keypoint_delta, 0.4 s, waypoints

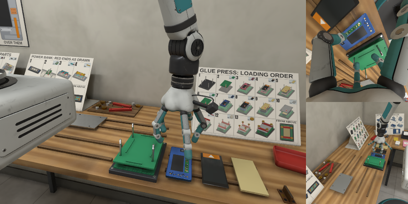R 81 257 462, -1 100 0, -98 -1 21, 88, tips 0 -52 147, 113 -36 129, 31 42 147, -30 42 146, -113 -36 130. Base. Camera 361, 1 32 95, 100 -4 0

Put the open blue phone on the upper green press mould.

R513556497507500498498502500t500500500i500500500m500500500r500500500l500499500 B500500500
